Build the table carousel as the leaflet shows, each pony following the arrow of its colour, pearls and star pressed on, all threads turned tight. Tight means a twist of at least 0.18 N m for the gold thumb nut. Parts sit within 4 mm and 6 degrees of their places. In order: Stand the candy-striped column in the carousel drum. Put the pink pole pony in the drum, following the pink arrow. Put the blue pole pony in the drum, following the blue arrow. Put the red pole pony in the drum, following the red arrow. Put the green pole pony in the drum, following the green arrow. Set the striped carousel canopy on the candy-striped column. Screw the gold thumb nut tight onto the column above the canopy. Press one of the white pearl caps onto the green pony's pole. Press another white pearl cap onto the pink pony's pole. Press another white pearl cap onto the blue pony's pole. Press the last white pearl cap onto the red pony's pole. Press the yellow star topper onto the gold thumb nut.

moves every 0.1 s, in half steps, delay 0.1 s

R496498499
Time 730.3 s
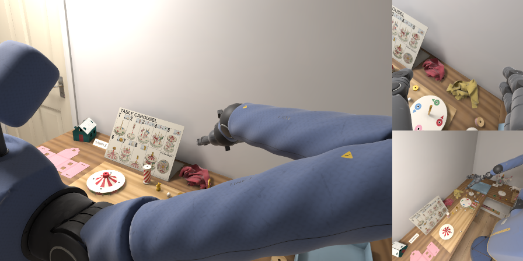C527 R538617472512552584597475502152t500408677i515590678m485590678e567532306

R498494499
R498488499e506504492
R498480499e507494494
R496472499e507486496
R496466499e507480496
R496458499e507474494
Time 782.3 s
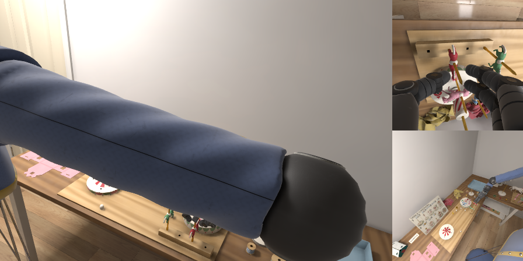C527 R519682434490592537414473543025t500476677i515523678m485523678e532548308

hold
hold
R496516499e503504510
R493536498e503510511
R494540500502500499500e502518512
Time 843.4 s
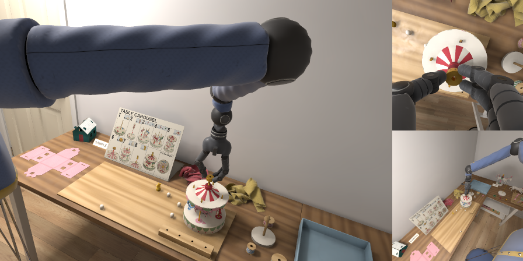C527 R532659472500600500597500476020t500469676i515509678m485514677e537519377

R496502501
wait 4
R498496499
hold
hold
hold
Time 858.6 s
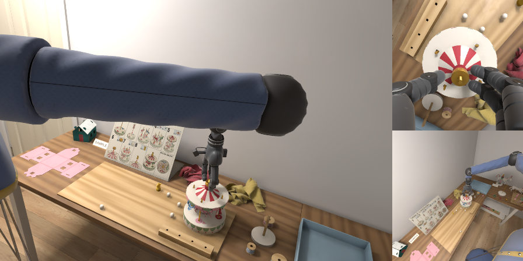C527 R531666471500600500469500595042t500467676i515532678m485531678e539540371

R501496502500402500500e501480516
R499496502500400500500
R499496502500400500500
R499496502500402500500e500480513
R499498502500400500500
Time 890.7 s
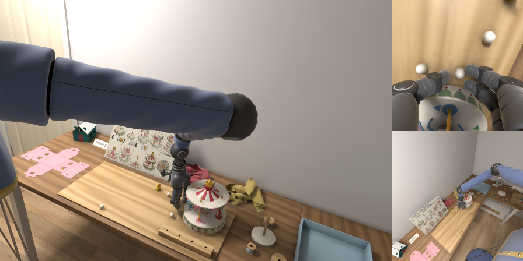C527 R502711486507600497531500595024t500475677i515523678m485522678e527566403

Re499500502
hold
Rt500505500i500497501m500496500
Ri500496500
Rt500506500i500496500m500495500
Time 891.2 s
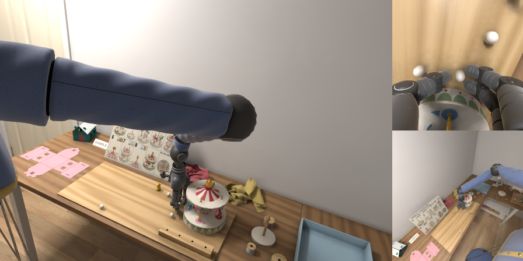C527 R502712487507600498531500595023t500477677i515522678m485522678e527566404

Rt500505500i500495500m500495500
Rt500505500i500495500m500495500
Rt500505500i500495500m500495500
Rt500505500i500494500m500495500
Rt500501500i500493499m500495500
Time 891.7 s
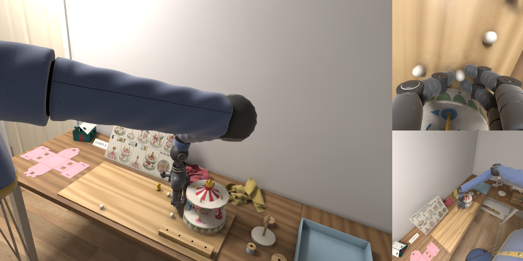C527 R502712487507600499531499595010t500485677i515520679m485515678e528566403

Ri500493499m500495500
Ri500497499m500495500
R497502497t500505498i500496498m500499499
Rt500508497i500494498m500497498
hold
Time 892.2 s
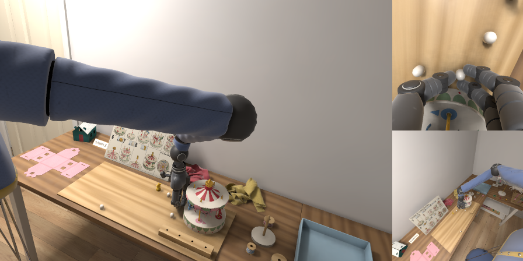C527 R502712487507600499531499595005t500486677i515519679m485509678e528566403

hold
R495480497
R492458500498498501500i500493498
R488428508500490500500i500493498
R484406509500480500500t500503499i500494498m500499499e511440501
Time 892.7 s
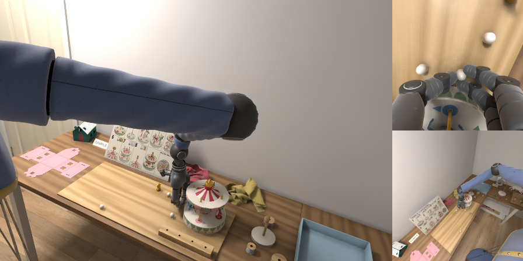C527 R501708487507600498530500595002t500489676i515518679m485509677e528564403

R484390509498470501500e512428498
R489380512498460501500t500504499m500498499e511422497
R501380510499452502500t500505498i500493498e510418493
R513380509499450502500
R535386504498448501500
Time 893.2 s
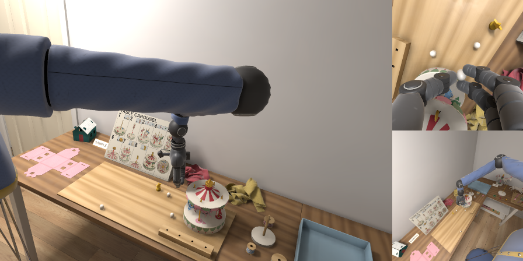C527 R500677489507600501496499600003t500488677i515518678m485509677e532540399

R555398502498446501500
R579422499498448501500e510442464
R598450494500452500500e510454457
R607484489500456500500
R611508486499462498500
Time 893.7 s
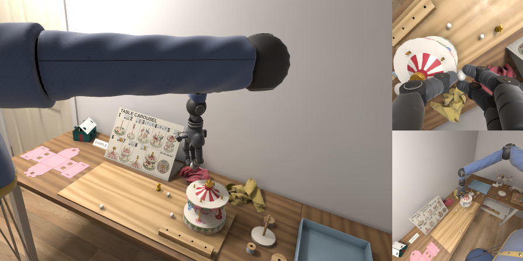C527 R516658489506600503455500589002t500488676i515518678m485509677e535527391

R597528488499476498500
R574540490499488498500
R541540492e502524499
R511528497501500498500e501518502
R496518499e501514502
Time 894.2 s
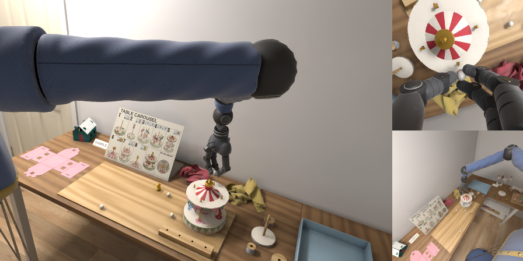C527 R539665487505600504438500578002t500488676i515518678m485509677e536530386

R496508499t500503498i500495498m500500501
hold
hold
Rt500504499
hold
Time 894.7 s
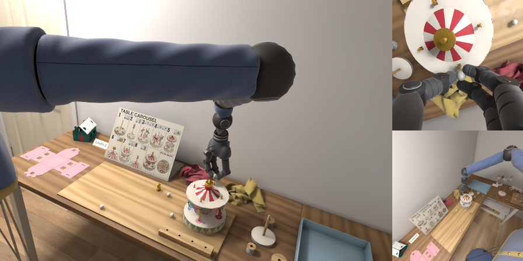C527 R539668486506600504438500579003t500488676i515518678m485509678e536531386

hold
hold
hold
R496496501
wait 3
R496506495
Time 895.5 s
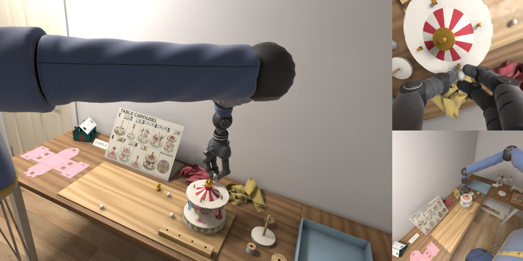C527 R539668487506600504438500579003t500488677i515518678m485509678e536531387

R498516492
R498522494
R498520499
R496520499
R496518499
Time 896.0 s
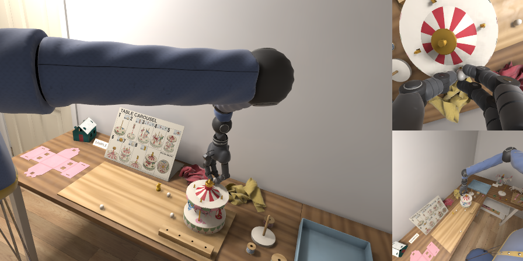C527 R539673486506600504438500579003t500488677i515518678m485509678e536534387

R498508499
hold
R498498499m500499499
Rm500500499
Rt500503499i500496499
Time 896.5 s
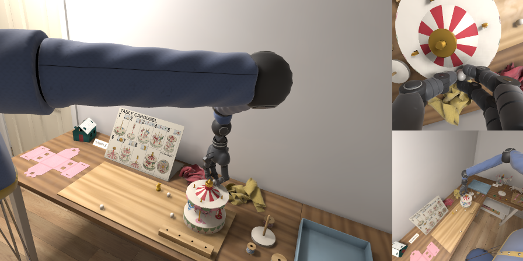C527 R539675486506600504438500579003t500488677i515518678m485509678e536535387

Rt500501500i500499500m500500501
Rt500499500i500501500m500501501
Rt500498500i500502500m500502501
Rt500496500i500503500m500504500
Rt500495500i500504500m500505500
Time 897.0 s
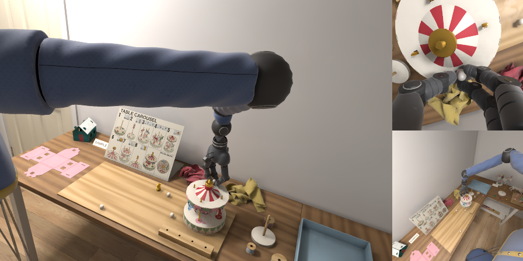C527 R539675486506600504438500579006t500486677i515520678m485510678e536535387

Rt500494500i500505500m500509500
Rt500495500i500502500m500507500
Ri500498500
Ri500496500
R498494499
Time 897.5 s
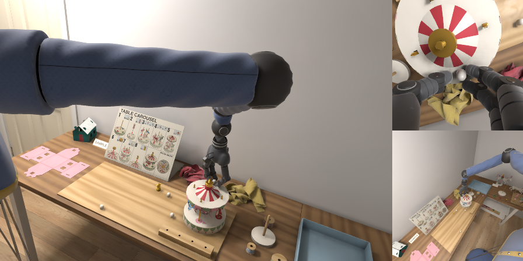C527 R539675486506600504438500579019t500479677i515522678m485519678e536536387

R496484499
R496474501495500497500t500505500i500495500m500495500
R495474504485500492500i500494500e484480557
R492482509473500487500t500505500i500494500m500494500
R489488512466502483500t500505500i500494500m500494500
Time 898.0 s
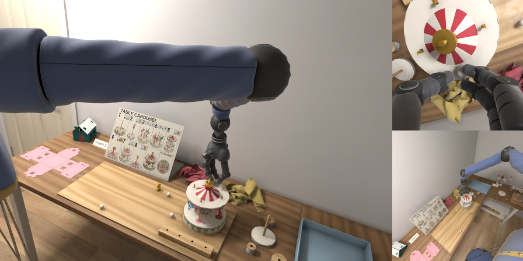C527 R539672486509600498438507578010t500483677i515516678m485516678e535532391

R488490514465502481500t500505500i500494500m500494500
R488494510470502484500t500505500i500494500m500494500
R491498505480500489500t500501499i500498499m500499499
R496498499488500493500t500505498i500496498m500496498
R497498497495500497500t500509496i500492497m500493497
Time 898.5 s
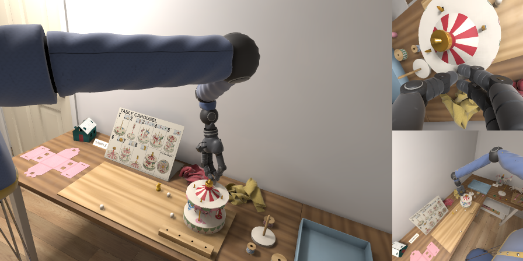C527 R538671487521594474442533574000t500489676i515509678m485509678e525531416

Rt500514494i500489496m500489496
Ri500491496
Rt500505498i500496499m500496499
R496496501t500499500i500501500m500501500
R496498499t500499501
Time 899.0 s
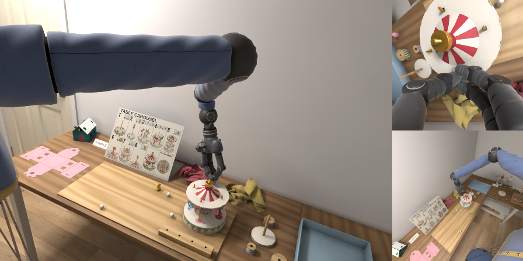C527 R537671487521594473442534574000t500494675i515505677m485505677e524532419

R496502499
R496508499m500499500
R496514501i500499500
R496516501m500499500
R496520499t500503499i500498499m500498499
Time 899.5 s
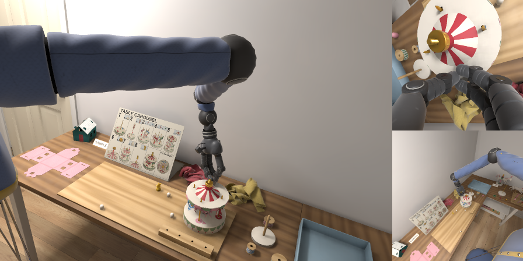C527 R537673488521594473442534574000t500492676i515506677m485506677e523533420

R497526497t500503499
R498532499
R498532499
Ri500499500
hold
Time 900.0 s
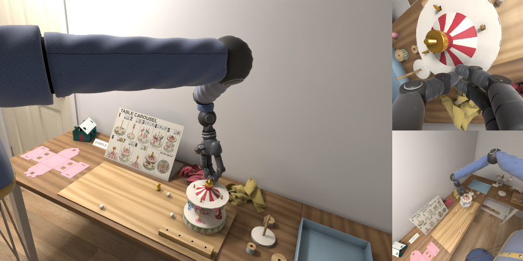C527 R537673488522594473442535574000t500492674i515505676m485505677e523535421

hold
R497514497t500502501i500501501m500501501
R497498497502500501500t500495502i500508502m500507501e507492489
R499488496509500503500t500487502i500515501m500515501
R498482494520498504500t500485502i500516501m500516501
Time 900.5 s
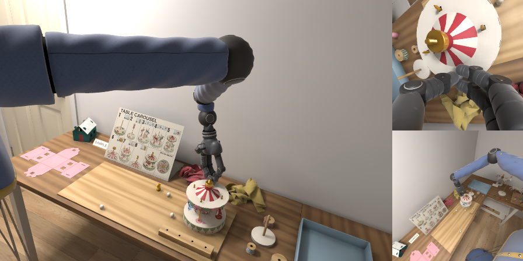C527 R537673488521594473442534574000t500490675i515508677m485509677e523534420

R500482487533498505500t500488501i500512501e546474396
R502484485542496508500t500495500e551480372
R502492487547496509500i500502500e551502351
R503498491549496510500e546522340
R503506491549496510500e536534341
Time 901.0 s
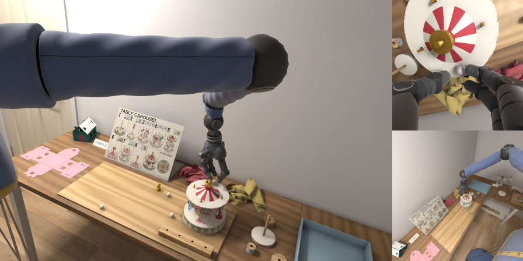C527 R538671486516599505439506579024t500476676i515522678m485523678e534528393

R504508493549496510500e527542346
R503510495542496508500
R501510496529498506500
R498516499518498503500
R496520501i500499500m500499500
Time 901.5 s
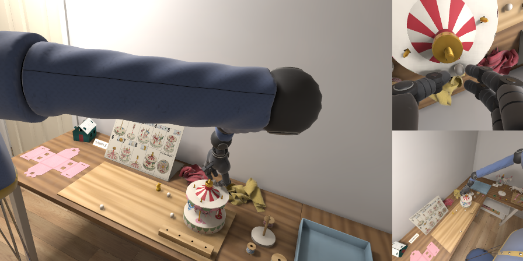C527 R540673486509592537437476574024t500476676i515522678m485523678e540537361

R496518499t500504500i500495500m500495500
R496508499
Rt500502501i500500501m500495500
Rt500502502i500501500m500495500
Rm500495500
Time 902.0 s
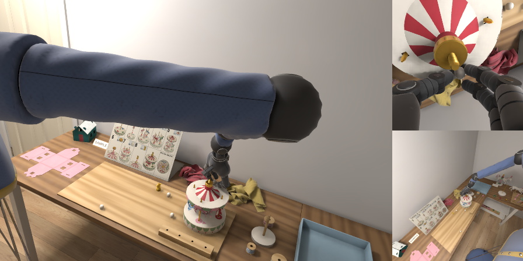C527 R540676486509592539437474573015t500482675i515521679m485518678e540539359

Rt500502501m500495500
Rt500503501m500494500
Rt500503501m500494500
Rt500503501m500494500
Rt500499500i500497499m500499499
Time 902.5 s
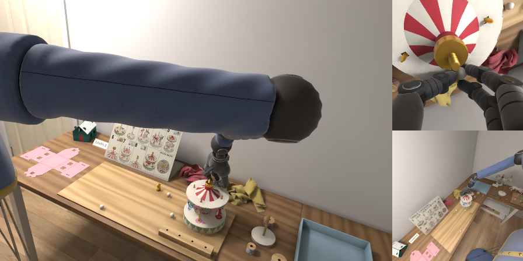C527 R540676486508592539437474573005t500488676i515522679m485509678e540539359

Rt500499500i500495499m500500499
Rt500501500i500493499m500499499
Ri500494499
Ri500495499
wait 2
R496494499
R496484499i500496499
R498476501
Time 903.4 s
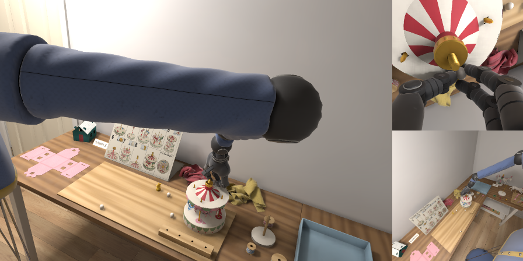C527 R540676486508592539437474573003t500488676i515521679m485507677e540539358

R496474501
R496480499
Rt500501499i500497499
hold
Rt500502499
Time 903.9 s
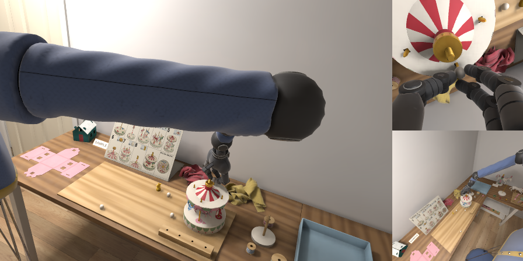C527 R540672486508592539437474573004t500487677i515520679m485507677e540538357

hold
hold
hold
R499496498
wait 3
R498490499
R498486499
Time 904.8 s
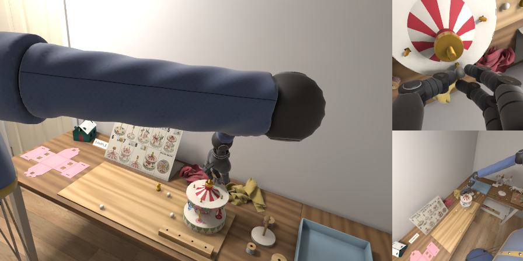C527 R540672485508592539437474573004t500487677i515521679m485507677e540538357

hold
hold
R496498501
Ri500498499
hold
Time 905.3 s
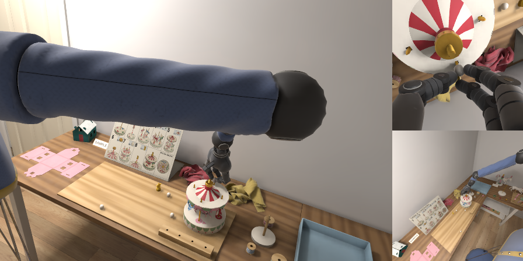C527 R540671485508592539437474573002t500488676i515519678m485507677e540537356

hold
hold
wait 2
R496506501500502500500t500504498i500497499m500498499e499504511
R496514499500504500500t500505498i500496499m500497499
R496518499
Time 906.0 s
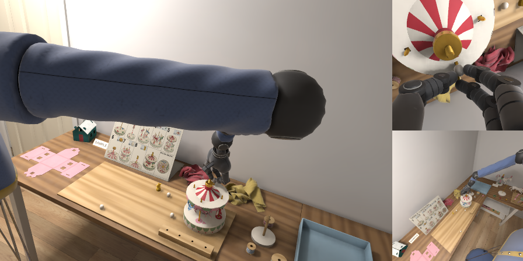C527 R540672486508592539438474574001t500489676i515518678m485506677e540537357

R498516499499502498500t500503499m500499500
R498508499499502498500t500501500i500499500m500501500
R498504499t500498500i500501500m500502500
Rt500496500i500502500m500503500
Rt500495500i500503499m500504500
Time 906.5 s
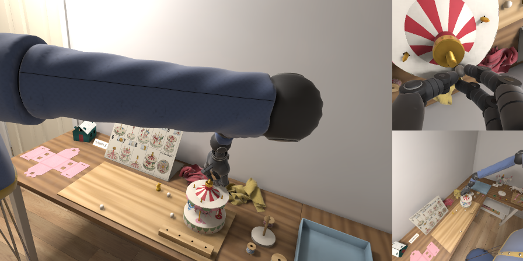C527 R540674485509592539439474575001t500489675i515520678m485506677e540539358

R496500501500500500500t500495501i500503500m500505501
R496496501t500490501i500508500m500513501
Ri500506500m500512501
Ri500502500m500510501
Ri500497500
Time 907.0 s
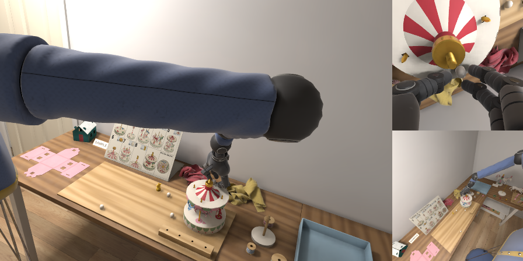C527 R540675486509592539439474575023t500478676i515528678m485519678e540539358

R498494501t500499500i500495500
R498474501
R496450499
R486420496496502501500
R471402492495504504500e500448492
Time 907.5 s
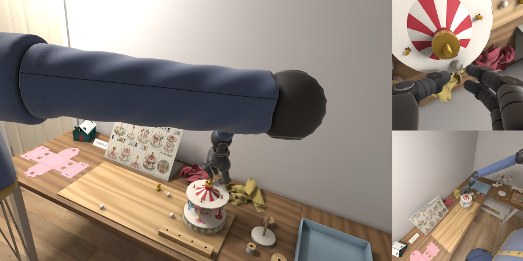C527 R539666485509592538439475575023t500476676i515523678m485522678e540535356

R442400486489506505500e498442507
R413418476485508507500e497450518
R391458470481510508500e497468532
R383492466479512508500e497486551
R385534464478514509500e497508561
